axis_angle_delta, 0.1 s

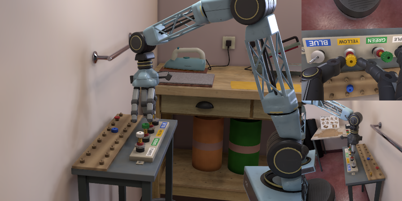R 525 -267 93, -10 13 -99, 26 96 10, 23, tips 0 -25 176, 30 102 173, 0 21 178, -30 102 173. Camera 495 1294 607, 2 -96 -28, -100 -2 0

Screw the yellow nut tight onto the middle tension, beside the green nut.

position: 0.0 0.0 -0.2; rotation: 0.00 0.01 -1.00 0.5; gripper: 0.8; thumb: 0.0 0.4 -0.1; index: 0.0 0.0 0.0; middle: 0.0 -0.8 -0.2; ring: 0.0 0.0 0.0
